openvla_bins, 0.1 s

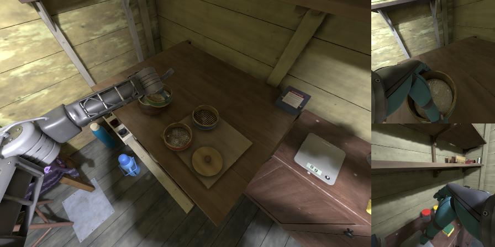R 484 50 288, 43 -9 90, 90 3 -43, 96, tips 15 -12 123, 21 106 124, 4 106 125, -13 107 122. L -124 -151 702, 27 33 91, 65 63 -42, 96, tips 15 23 117, 21 -114 120, 4 -115 121, -13 -113 118. Head 9 56. Camera 619, 0 -56 -83

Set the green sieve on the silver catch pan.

128 128 128 128 128 128 255 128 128 128 128 128 128 128 128 128 128 128 128 113 120 134 127 125 124 255 128 128 128 128 128 128 128 128 128 128 128 128 128 128
